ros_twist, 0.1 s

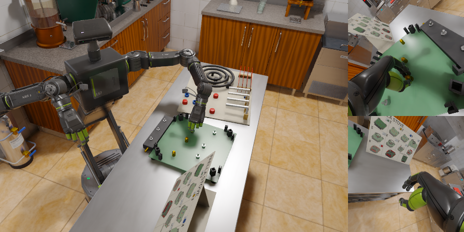R 440 -288 1166, 0 0 -100, 100 0 0, 28, tips 16 25 124, 24 69 125, 7 69 125, -10 41 66, -22 39 60. L 516 276 954, 0 0 -100, -49 87 0, 8, tips 15 -35 124, 24 -58 125, 7 -59 125, -10 -43 56, -22 -42 51. Base. Camera 1245 -494 1948, -57 49 -65, 63 77 3

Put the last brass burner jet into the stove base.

right_twist: {linear: {x: 0.000, y: 0.000, z: 0.000}, angular: {x: 0.00, y: 0.00, z: 0.00}}
right_gripper: {position: 0.028}
right_thumb: {thumb_x: 0.000, thumb_y: 0.000, thumb_z: 0.000}
right_index: {index_x: 0.000, index_y: 0.000, index_z: 0.000}
right_middle: {middle_x: 0.000, middle_y: 0.000, middle_z: 0.000}
right_ring: {ring_x: 0.000, ring_y: 0.000, ring_z: 0.000}
right_little: {little_x: 0.000, little_y: 0.000, little_z: 0.000}
left_twist: {linear: {x: 0.000, y: 0.000, z: 0.000}, angular: {x: -0.01, y: -0.01, z: -1.96}}
left_gripper: {position: 0.000}
left_thumb: {thumb_x: 0.000, thumb_y: 0.000, thumb_z: 0.000}
left_index: {index_x: 0.000, index_y: 0.000, index_z: 0.000}
left_middle: {middle_x: 0.000, middle_y: 0.000, middle_z: 0.000}
left_ring: {ring_x: 0.000, ring_y: 0.000, ring_z: 0.000}
left_little: {little_x: 0.000, little_y: 0.000, little_z: 0.000}
cmd_vel: {linear: {x: 0.000, y: 0.000}, angular: {z: 0.00}}
